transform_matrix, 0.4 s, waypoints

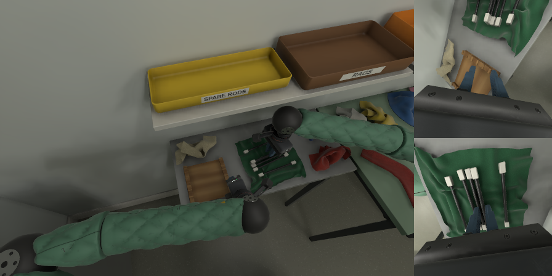R 722 -96 49, 0 0 -100, 98 21 0, 13. L 615 87 74, 62 -5 -79, -78 -21 -59, 34. Base. Camera 417 211 748, 52 -9 -85, -21 -98 -3
right matrix: -0.214 0.977 -0.004 0.722 0.977 0.214 0.003 -0.096 0.004 -0.004 -1.000 0.049; gripper: 0.013
left matrix: 0.141 -0.775 0.616 0.615 -0.976 -0.214 -0.047 0.087 0.169 -0.594 -0.787 0.074; gripper: 0.034
base: 0.000 0.000 0.000

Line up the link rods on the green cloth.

right matrix: -0.192 0.981 0.005 0.775 0.981 0.192 0.003 -0.086 0.002 0.005 -1.000 0.045; gripper: 0.016
left matrix: 0.141 -0.776 0.615 0.615 -0.976 -0.214 -0.047 0.087 0.169 -0.594 -0.787 0.074
